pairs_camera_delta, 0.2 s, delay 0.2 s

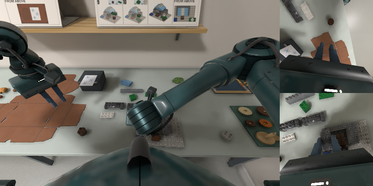R 18 107 440, 4 25 97, 100 4 -5, 30. L -292 28 386, -1 70 71, -62 56 -55, 19. Base. Head 0 46. Camera 453, 0 -70 -72

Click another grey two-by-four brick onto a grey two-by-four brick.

R: position x=+1 y=+9 z=+9 grip=-30 | L: position x=+0 y=+0 z=+0 | base forward=+0 left=+0 turn_left=+0.0
